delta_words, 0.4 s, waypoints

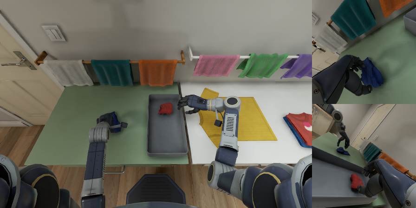R 154 606 381, -44 88 17, -82 -47 33, 37, tips 15 21 124, 21 73 125, 4 73 125, -13 73 122, -28 76 109. L -260 690 330, -4 99 13, 32 13 -94, 60, tips 15 -10 124, 21 -84 125, 4 -84 125, -13 -85 122, -28 -88 110. Base. Head 0 55. Camera 1558, 0 82 57, 100 0 0

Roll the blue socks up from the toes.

R right 0 open 1t500500500i500499500m500500500r500500500l500499500 L right 4 down 9 near 13 tipaway 13 tipleft 4 open 10t500505500i500496500m500496500r500496500l500497499 B500500500
